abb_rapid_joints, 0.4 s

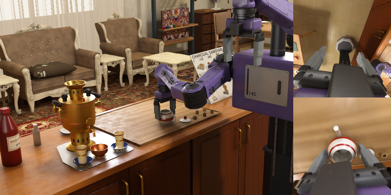R joints 77 -16 -87 136 142 -117 11, 209 -499 986, 0 0 -100, -100 3 0, 94. L joints 140 -3 20 23 57 -159 81, 560 170 1409, 0 0 -100, 0 -100 0, 94. Torso joints 825. Base. Camera 1624 877 1684, -65 -70 -29, -72 69 -3
T_ROB_R: MoveAbsJ [76.8,-16.1,-87.5,136.0,142.2,-116.7,10.9], vmax, fine, tool0;
T_ROB_R: g_MoveTo 93.8;
T_ROB_L: MoveAbsJ [139.5,-2.9,19.8,23.4,57.2,-158.5,80.8], vmax, fine, tool0;
T_ROB_L: g_MoveTo 94.0;
Set_torso [824.9];
Set_base [0.0,0.0,0.0];

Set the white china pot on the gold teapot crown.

T_ROB_R: MoveAbsJ [78.7,-16.2,-82.8,135.3,140.6,-110.3,7.3], vmax, fine, tool0;
T_ROB_L: MoveAbsJ [139.7,-2.8,19.7,23.9,56.6,-157.7,80.1], vmax, fine, tool0;
Set_base [0.1,0.0,0.0];
